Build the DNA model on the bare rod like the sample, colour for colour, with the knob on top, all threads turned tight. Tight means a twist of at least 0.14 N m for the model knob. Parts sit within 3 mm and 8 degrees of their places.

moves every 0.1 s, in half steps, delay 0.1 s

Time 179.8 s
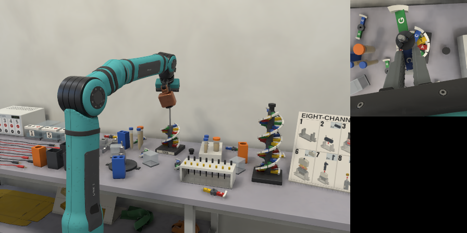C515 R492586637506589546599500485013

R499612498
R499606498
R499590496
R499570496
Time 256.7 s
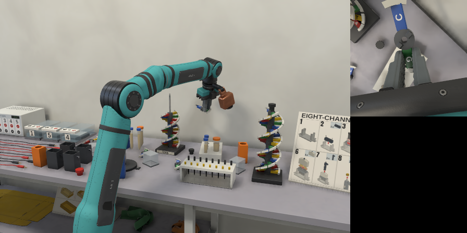C515 R533588635497595532587487547013

R378398485500548508500
R378400490495550509500
R381406495492552512500
R387428502486552513500
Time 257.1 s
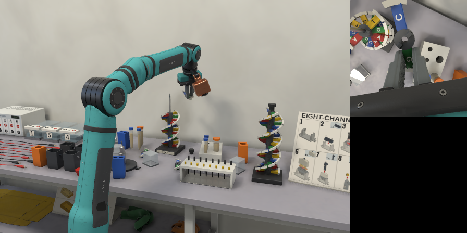C515 R514572633502595532597490523013

R398454509482550514500
R418490513478542513500
R442514513478530511500
R469526508486516506500
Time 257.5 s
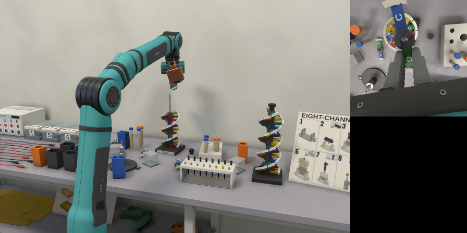C515 R495563635503598520600498490013

R487524503
R496514499498502501500
hold
R501500498
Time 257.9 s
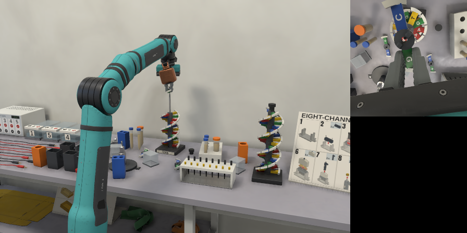C515 R492567636502599515599500486013

hold
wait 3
R501498496
hold
R504498495
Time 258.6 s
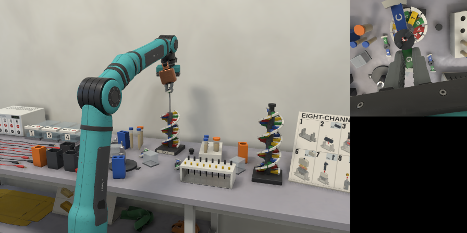C515 R492568636502599515599500486013

hold
hold
R499496498
hold
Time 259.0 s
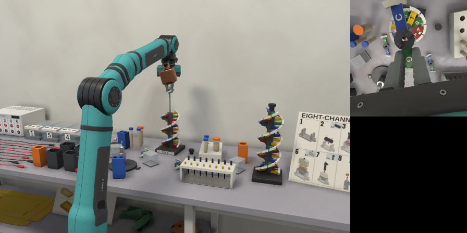C515 R492568636502599515599500486013

R499500498
R499504498
R496508499
R496510499
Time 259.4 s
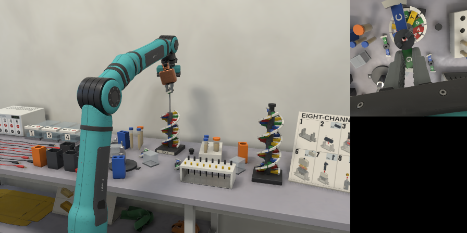C515 R492568636502599515599500486013

R496512499
R499512498
R499510498
R501510496
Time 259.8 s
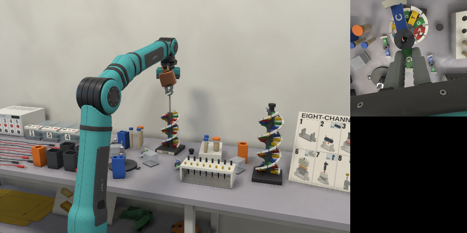C515 R492571636502599515599500486013

R501512498
R501510498
hold
hold
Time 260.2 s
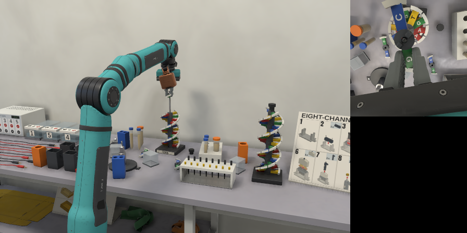C515 R492573636502599515599500486013

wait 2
R499502498
R499506498
R499506498
hold
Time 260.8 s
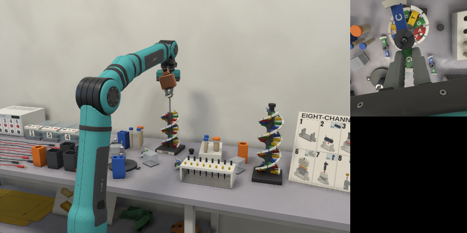C515 R492574636502599515599500486013

hold
hold
R501510496
R501524496
R501550496
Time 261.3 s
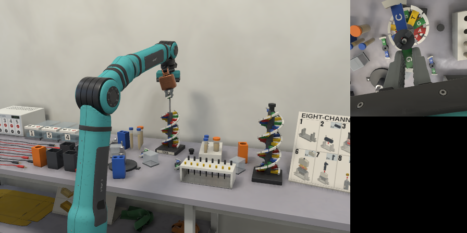C515 R492575636502599515599500486013

R501566498
R501580498
R501576498
R501560496
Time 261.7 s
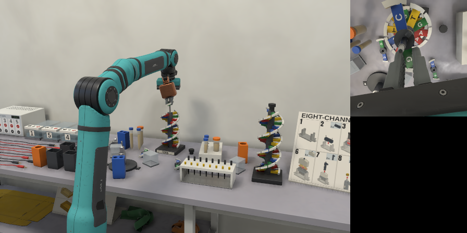C515 R492585636502599515599500486013

R501540496
R501520498
hold
hold
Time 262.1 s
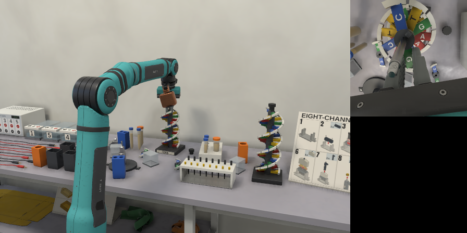C515 R492594636502599515599500486013

R501498498500500500513
hold
hold
hold
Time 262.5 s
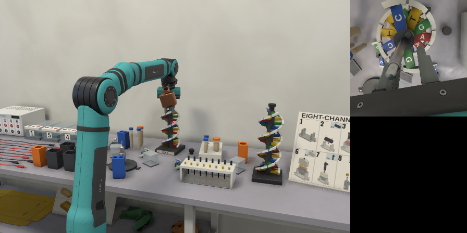C515 R492595636502599515599500486026

hold
R499486496
R498474491
R498454483
R500440471502502499504
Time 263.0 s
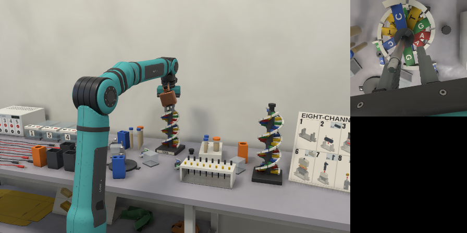C515 R492592635502599515599500486026

R500440446507504498500
R503454422511508497505
R505494400517510498500
R508536394519514497505
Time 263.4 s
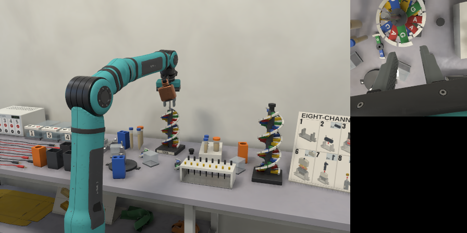C515 R492583623504598521598500482035

R513578400519514497500
R514602411518516495500
R517622422518516496500
R519628431518516496500
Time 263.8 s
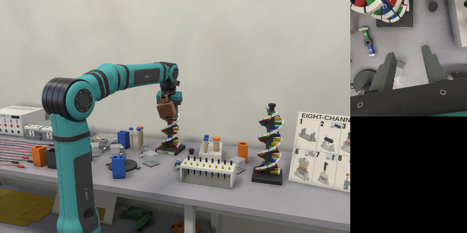C515 R495600607508594532596500473040

R520630433518516495500
R522626435516516494503
R521614437514514494500
R521596446510510494500
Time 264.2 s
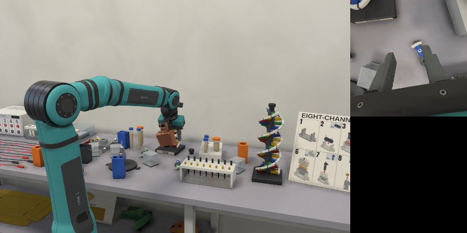C515 R498620598514591540594501465043

R517568459507506496500
R512544472503504497500
R506520485
hold
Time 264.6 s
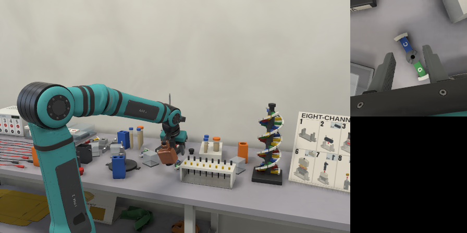C515 R501633591518588543592500462043

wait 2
R498498499
hold
R498498501
R498498501
hold
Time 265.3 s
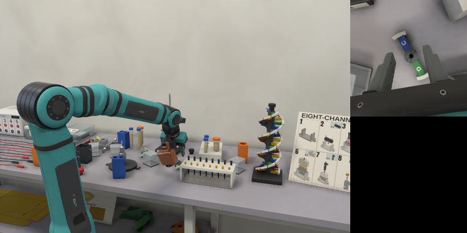C515 R501633591518589543592500461043

hold
hold
R499500498
R499506498
R499510498
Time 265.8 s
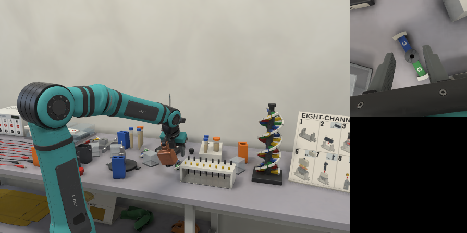C515 R501633591518589543592500461043

R499512498498500501500
R499512498
R499512498
R499512498498500499500
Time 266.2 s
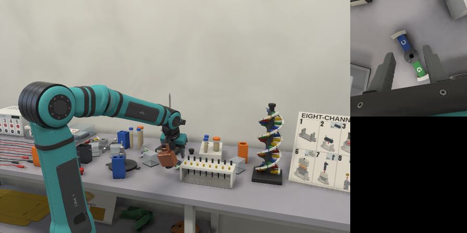C515 R501636591517589542592500461043

R499512498
R498514499498500501500
R500514500
R501512498498498501500
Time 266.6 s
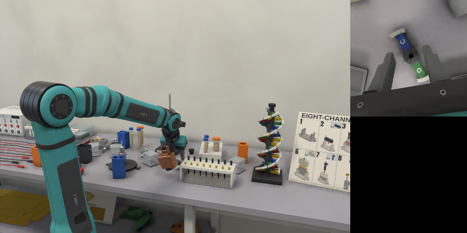C515 R501639591517590541592500461043

R501510498
R499510498
R499512498
R499512498498500499500
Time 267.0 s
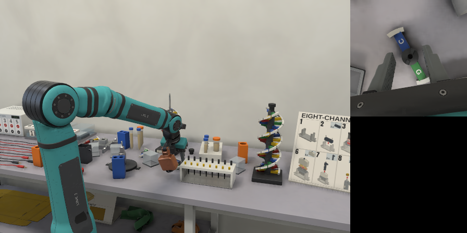C515 R501641591516590540593500462043

R499512498
R498512499498500501500
R499512498
R499512498
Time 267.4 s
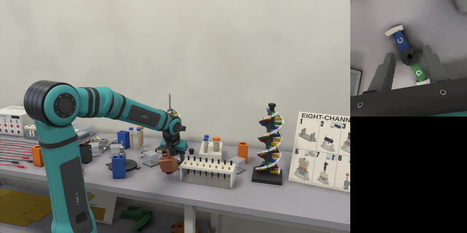C515 R501643590516591539593500462043

R499512498
R498508499
R500504500
hold
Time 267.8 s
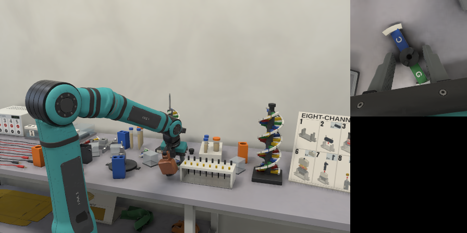C515 R501645590516591539593500462043

hold
hold
R499498498500500500460
R499498498500500500460
R499498498500500500460
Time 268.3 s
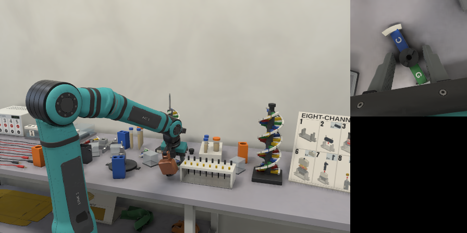C515 R501646590516591539593500462027

R498496499500500500490
R498496499500500500490
R498496499500500500490
hold
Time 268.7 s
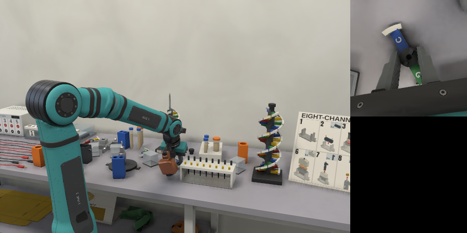C515 R501645590516591539593500462027

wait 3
R501488498
R500476500
R499452504
R497430510501498498500
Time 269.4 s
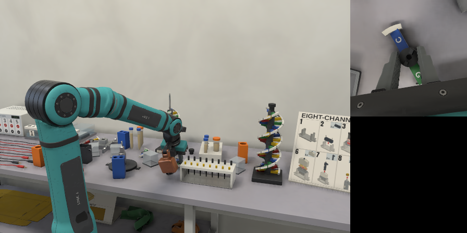C515 R501642591516591539593500462027

R500406523501496498500
R505388536503492497500
R514374556503490497500
R521366566505486495500
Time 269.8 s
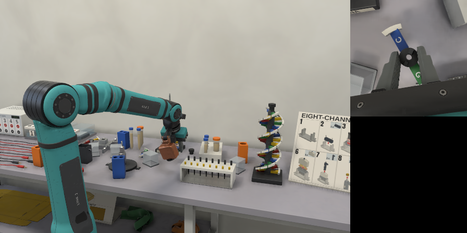C515 R501627595516590540594499465027

R533360569504486495500
R540356567504486493500
R542352565504484493500
R535352568506482493500
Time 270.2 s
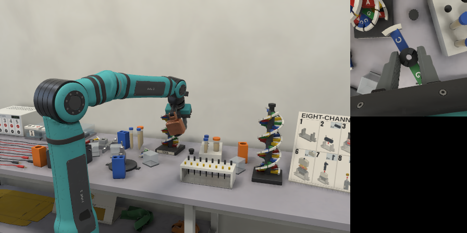C515 R507603607515589542596497473027

R524354573505480495500
R508356579507478496500
R484366589507476498500
R462378595508472500500
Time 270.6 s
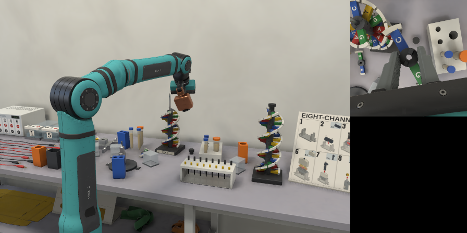C515 R511575622512588547599494486027

R436406599503466505500
R421438592496462507500
R419478577490464508500
R428508557488470507500
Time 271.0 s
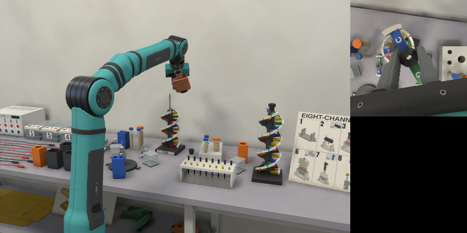C515 R499562638499589546600497507027

R452526532490480506500
R474528513493488502500
R489520501
hold
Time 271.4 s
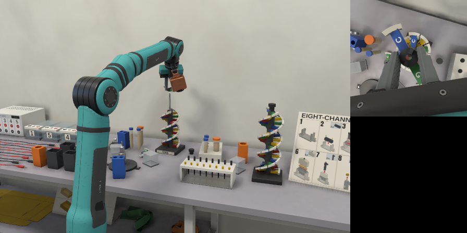C515 R493566643493591541599500516027

hold
R501498498
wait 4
R501496496
hold
hold
